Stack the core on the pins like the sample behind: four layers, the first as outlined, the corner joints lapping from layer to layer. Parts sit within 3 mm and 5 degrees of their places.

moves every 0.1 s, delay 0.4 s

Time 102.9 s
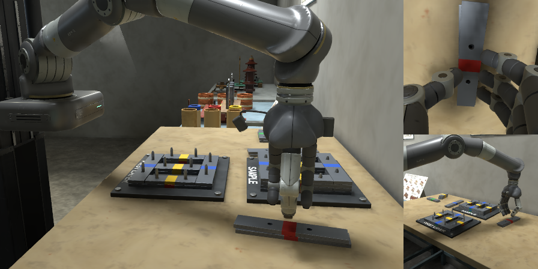C514 R537567398500600500527500596021t500477676i530521678m500521678r470521678e456474450

R500516499
R500512499
R500506500
R500502500
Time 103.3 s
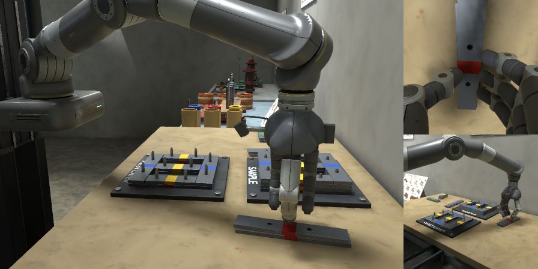C514 R538571398500600500530500595021t500477676i530521678m500521678r470521678e457477450

hold
hold
Rt500504500i500495500m500495500r500495500
hold
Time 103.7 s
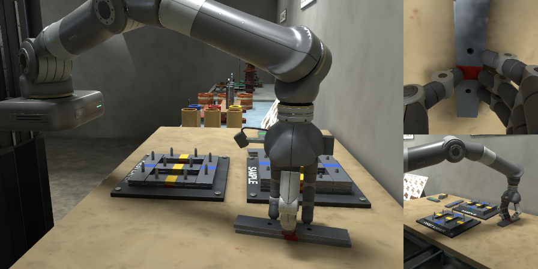C514 R538574398500600500530500595021t500477676i530521678m500521678r470521678e458479449

hold
Rt500504500i500495500m500495500r500495500
Rt500499500i500495500m500499500r500499500
Rt500502499i500499499m500498499r500498499
Rt500510496i500495498m500495498r500494498
Rt500518492i500491496m500491496r500491496
Rt500522491i500489496m500488496r500488496
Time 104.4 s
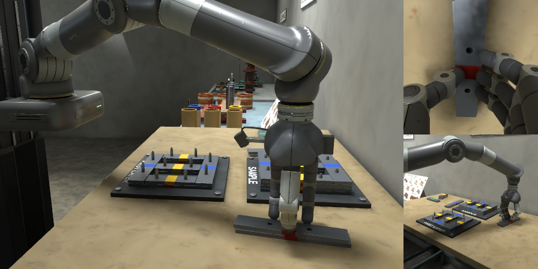C514 R538574398501600501530499595016t500478676i530517679m500517678r470517679e458478449

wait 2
R499496498
R499489499t500521491
R499474500
R497463504
R489465510500499500500
R481475517500498501500
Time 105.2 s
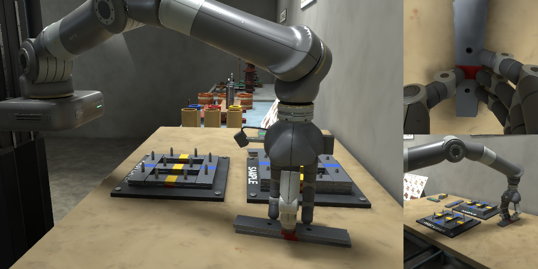C514 R538573398500600501530499595015t500479676i530518678m500518679r470518679e457478449

R473486524500498500500
R468494531500497500500
R462497535500496501500e469458510
R459498538500496501500e468460512
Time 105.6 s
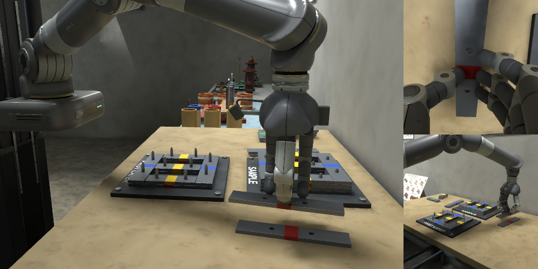C514 R533560402500600500529500596015t500479676i530518678m500518679r470518679e452464452

R456498540501497500500e469462517
R455498541501497500500
R454498541501496501500
R454498542501495501500
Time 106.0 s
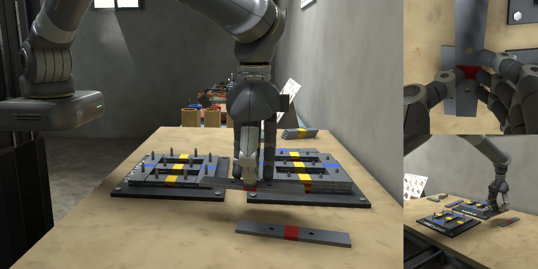C514 R518559417500600499524501597015t500479676i530518678m500518679r470518679e438445457

R456498540500496501500
R458499539501497501500
R465499532501497501500
R473499524501497501500
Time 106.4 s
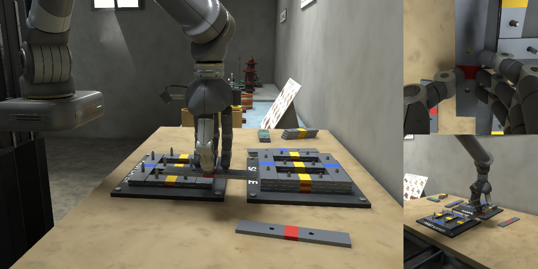C514 R498559436501600500518500598015t500479676i530518678m500518679r470518679e425430468

R484500515
R492504507
R497504503
hold
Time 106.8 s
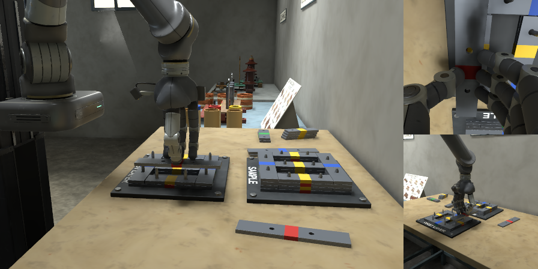C514 R482559450501600500513500599015t500479676i530518678m500518679r470518679e416421478

hold
hold
hold
R500500499500499500500
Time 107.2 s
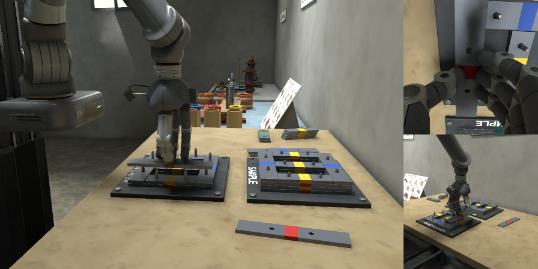C514 R480561453500600500513500599015t500479676i530518678m500518679r470518679e415421479

R500502499
R500505500
R500507500
R500508500
R500509499
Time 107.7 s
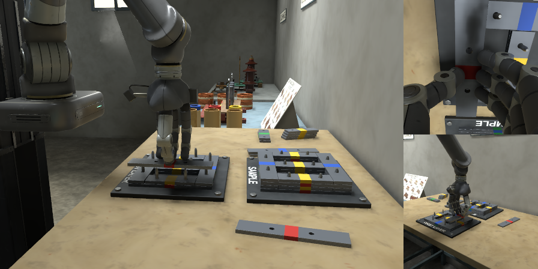C514 R480561452500600500512500599015t500479676i530518678m500518679r470518679e416422478

R500510499
R500510499
R500507499
R500504499499500500500
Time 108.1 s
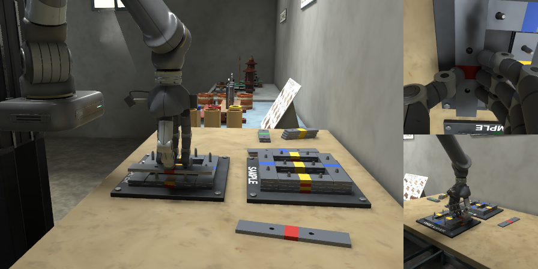C514 R480565452500600501512499599015t500479676i530518678m500518679r470518679e418423475

hold
R500501499
hold
hold
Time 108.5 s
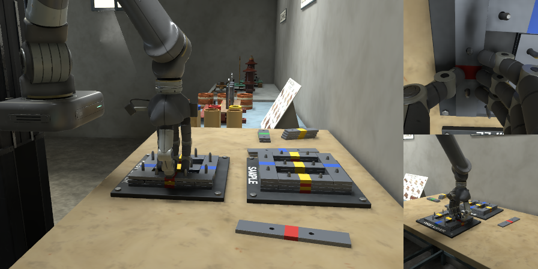C514 R480569452500600501512499599015t500479676i530518678m500518679r470518679e420425474

R500502499t500519492i500490496m500489496r500489496
Rt500511495i500495497m500495497r500495497
R500501499t500501499i500501499m500501499r500501499
R500499499t500498500i500503500m500503500r500503500
R500494500t500497500m500503500r500503500
R500489500
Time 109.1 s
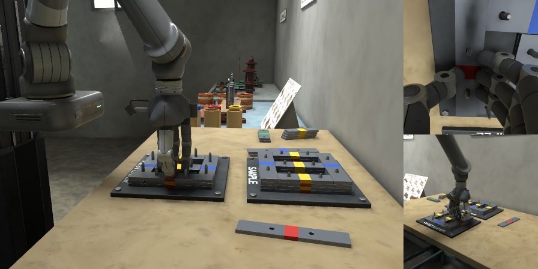C514 R480569452500600500512499599015t500479676i530518678m500518679r470518679e420425474

R500482499m500501500r500501500
R503478497
R510484491
R517493484500502500500
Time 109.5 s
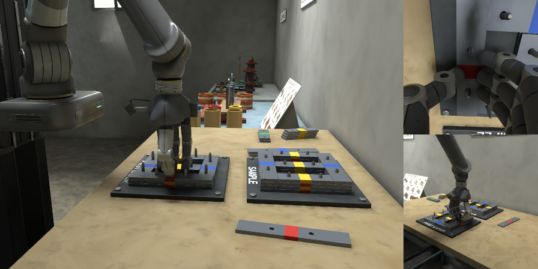C514 R480567452500600500512500599019t500478676i530520678m500521678r470521678e419424475

R527499476501503500500
R534500469500503500500
R539500464500503500500
R542500463500504500500
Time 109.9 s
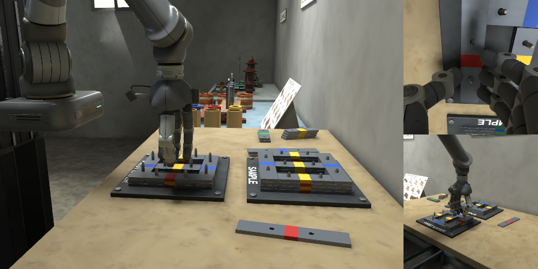C514 R483560449500600500513500599021t500477676i530521678m500521678r470521678e418423476

R543500461499504500500
R543500461499504499500
R543500462499504499500
R542500462499504499500
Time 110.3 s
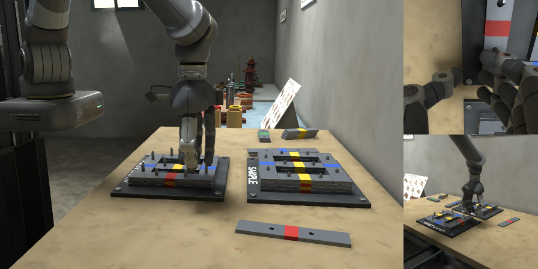C514 R499560435500600501518499598021t500477676i530521678m500521678r470521678e428433465

R540500464500503499500
R536500467499503499500
R532502471499503499500
R529504474499502499500
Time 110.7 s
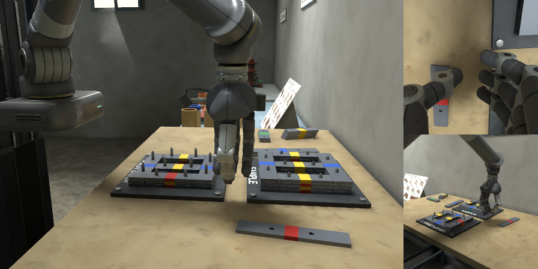C514 R517560417500600500524500597021t500477676i530521678m500521678r470521678e441448456

R523510480499502499500
R515518487
R508519494
R502514497
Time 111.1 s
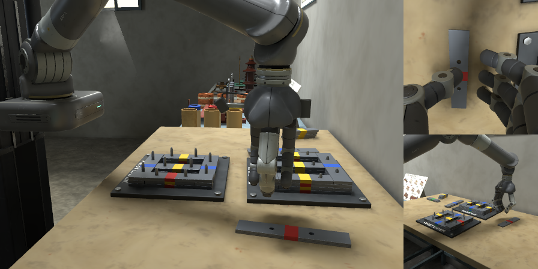C514 R532560403500600501528499596021t500477676i530521678m500521678r470521678e453467451

R500507499
R500502500
hold
R500500500
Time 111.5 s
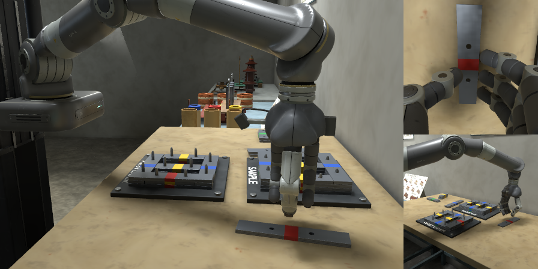C514 R538568398500600500530500596021t500477676i530521678m500521678r470521678e457477450

hold
R500502499
R502505499500498500500
R502510499
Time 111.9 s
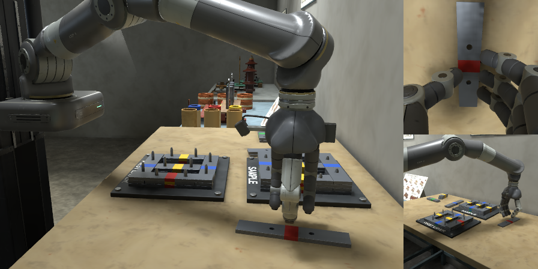C514 R538569398500600500530500596021t500477676i530521678m500521678r470521678e457477450

R501516500500498500500
R500516500500499500500
R500511500
R500506500
hold
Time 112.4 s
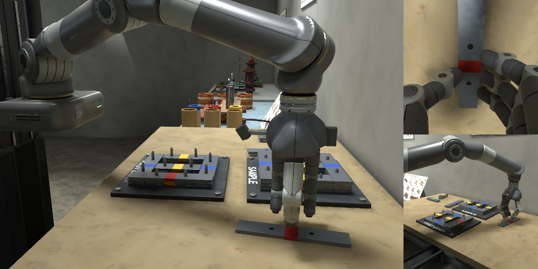C514 R539572397500600500528500596021t500477676i530521678m500521678r470521678e458480449

hold
Rt500504500i500495500m500495500r500495500
hold
Rt500504500m500495500r500494500
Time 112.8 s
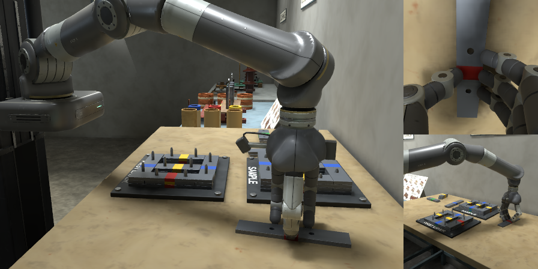C514 R539576397500600500527500596021t500477676i530521678m500521678r470521678e458481449

Rt500504500i500495500m500494500r500494500
Rt500499500i500499500m500494500r500499500
Rt500505499i500497499m500497499r500497499
Rt500513495i500494497m500494497r500493497
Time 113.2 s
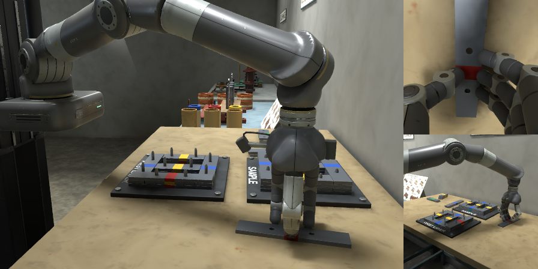C514 R539576398500600500527500596016t500479676i530518678m500518678r470518679e458481449

Rt500521491i500490496m500490495r500490495
Rt500523490i500489495m500489495r500488495
hold
hold
R500497500
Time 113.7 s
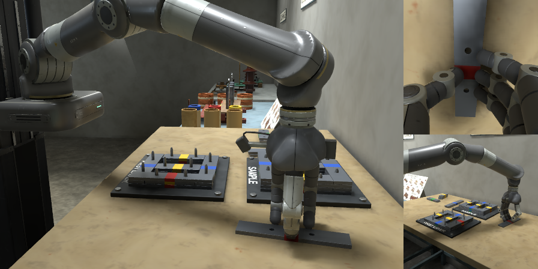C514 R539576397500600500527500596015t500478676i530517678m500517678r470517678e458481449

R500489500i500489496
R499475501
R497464504
R494462511
R489469520500499500500
R484480529
R479490536500498501500e479460510
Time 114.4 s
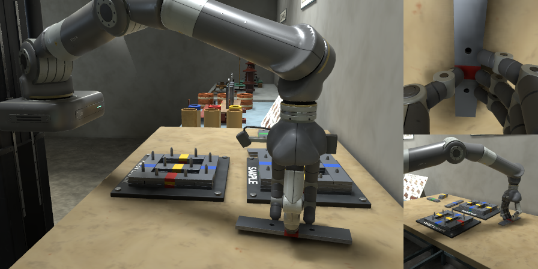C514 R539570398500600500527500596015t500478676i530517678m500517679r470517678e457476450

R476496544
R474498549500498500500
R472497552501498500500
R471497552501498501500
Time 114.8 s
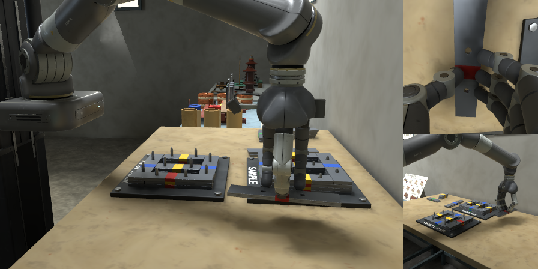C514 R533559408501600500526500597015t500478676i530517678m500517679r470517678e449458455

R471498551500498501500
R471499552501497501500
R471498552501497501500
R471498551500498500500
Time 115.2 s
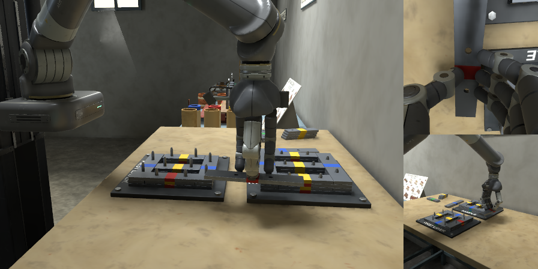C514 R522559430501600500523500597015t500478676i530517678m500517679r470517678e439441464

R472498551500498500500
R472498552501498501500
R472498551501498501500
R472499551501498501500
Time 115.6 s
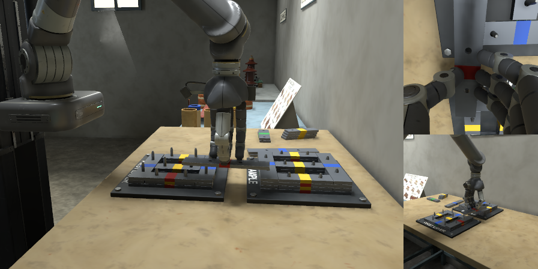C514 R509559453501600499519500598015t500478676i530517678m500517679r470517678e431429475

R473498549501498501500
R475498544500498500500
R480499535500498500500
R485499527
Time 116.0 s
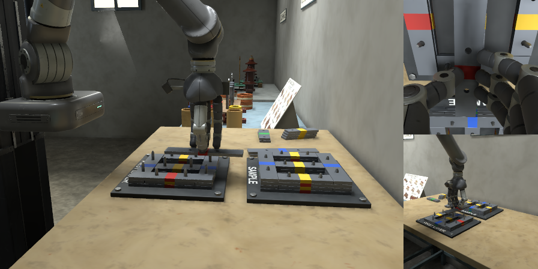C514 R497559476501600500516500599015t500478676i530517678m500517679r470517678e424422486

R492501516501499501500
R496504507
R499504502
hold
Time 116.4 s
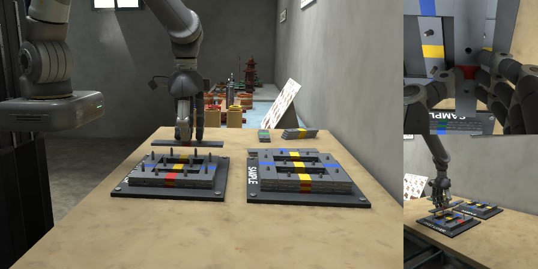C514 R487559494501600499513501599015t500478676i530517678m500517679r470517678e418418495

hold
hold
R500500500
R500502500
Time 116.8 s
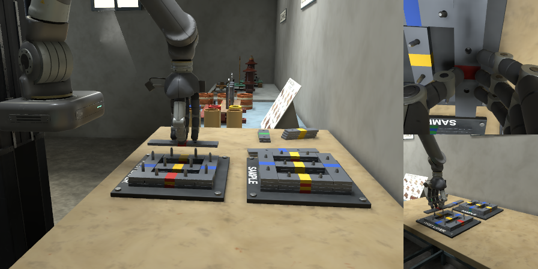C514 R486561498500600500513500599015t500478676i530517678m500517679r470517678e419418494

R500504500
R500506500
R500508500
R500510501
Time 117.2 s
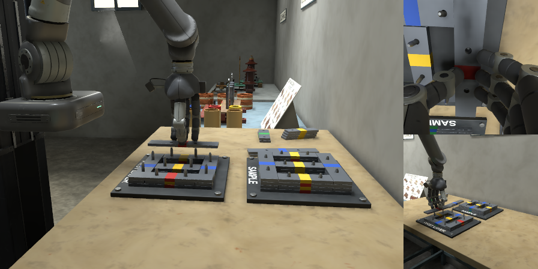C514 R486561498500600500513500599015t500478676i530517678m500517678r470517678e420419494

R500510501
R500509501
R500507500
R500504500
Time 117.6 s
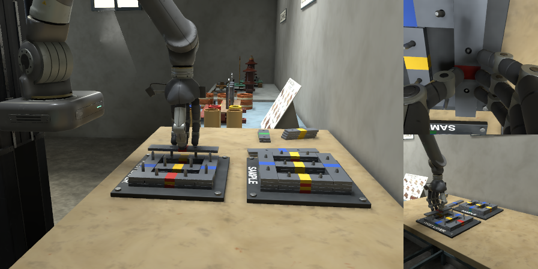C514 R486566498500600500513500599015t500478676i530517678m500516678r470516678e423420493

hold
hold
R500501500t500520491i500490496m500490496r500489496
Rt500512495i500496498m500496498r500495498
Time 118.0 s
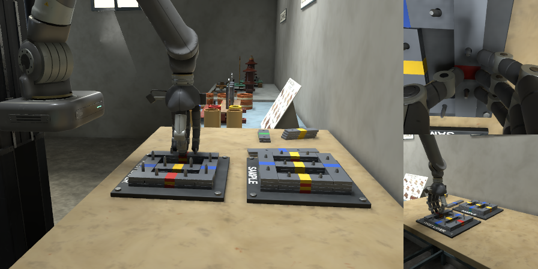C514 R486569498500600500513500599015t500478676i530517678m500517678r470517678e426421491

R500500500t500502498i500502499m500502499r500502499
R500499500t500499500i500504500m500504500r500504500
R500494501i500504500m500505500r500505500
R500488501t500498500m500503500
R501481501t500499500r500502500
R503478504500502500500
R509484511500506500500r500499500
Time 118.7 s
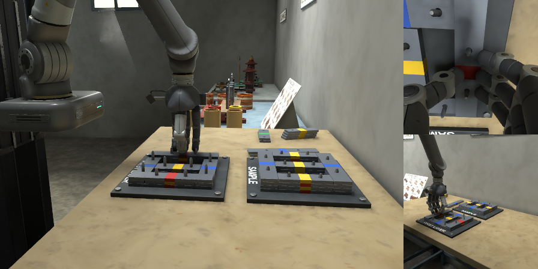C514 R486569498500600500513500599018t500478676i530519678m500519678r470519678e425421492

R516494518500510500500
R525499527500515501500
R532500535500520500500
R536500541500523500500
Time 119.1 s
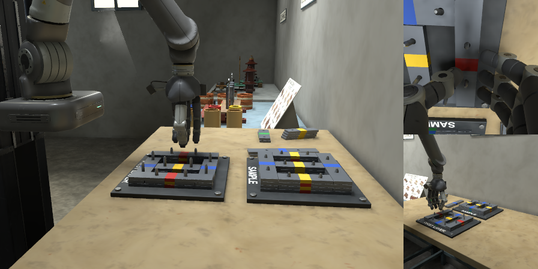C514 R487560499500600500515500599021t500477676i530521678m500521678r470521678e420419495

R538500543500524500500
R540500543500525499500
R539500544500525499500
R539499544500525499500
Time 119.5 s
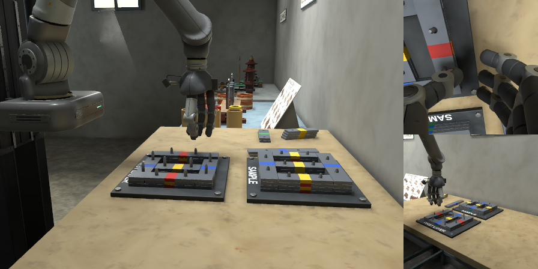C514 R499560512500600500540500592021t500477676i530521678m500521678r470521678e431423498

R539500544501525499500
R539500544501524499500
R539500543500524499500
R539500543500525499500
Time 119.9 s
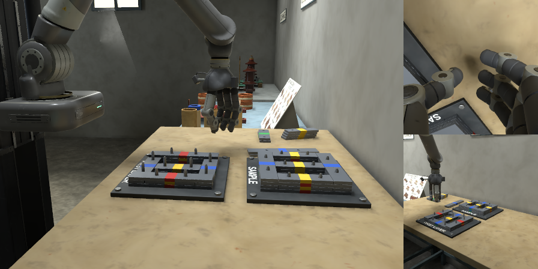C514 R517560531499600499572501570021t500477676i530521678m500521678r470521678e446431507

R539500543500525499500
R539500543500524499500
R537500542501523499500
R532500536501520499500
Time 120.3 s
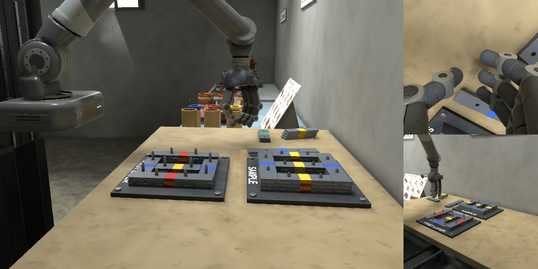C514 R535560551499600499593501538021t500477676i530521678m500521678r470521678e458442520

R526502528500516499500
R518509519500511499500
R511515511501506499500
R505515504501503499500
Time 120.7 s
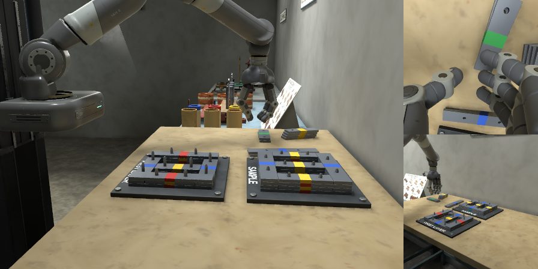C514 R552560569499600500600501502021t500477676i530521678m500521678r470521678e468459534

R501511500
R500506500
hold
hold
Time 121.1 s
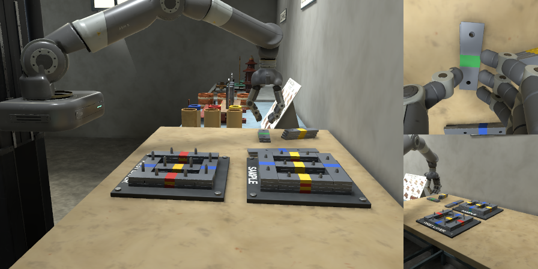C514 R559565577499600500599501487021t500477676i530521678m500521678r470521678e472469539

hold
R499502498
R498507497
R498513498
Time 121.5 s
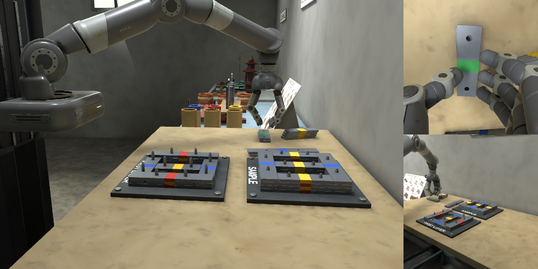C514 R559567577500600500599500486021t500477676i530521678m500521678r470521678e472469539

R499516499
R500515500
R500510500
R500504500
